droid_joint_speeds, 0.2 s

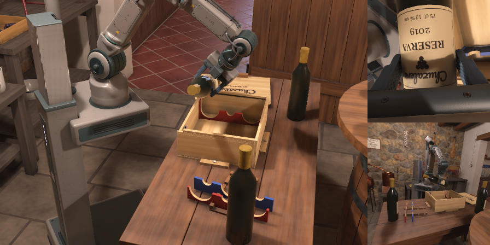R joints 60 29 9 96 2 92 -80, 306 -303 235, -29 53 -79, 38 -70 -61, 72. Torso joints 514. Base. Camera -449 -1513 913, 42 76 -50, 88 -48 0

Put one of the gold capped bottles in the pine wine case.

[0.06, 0.12, 0.26, 0.19, 0.53, -0.12, -0.20, 0.43, 0.000, 0.000, 0.000, 0.00]
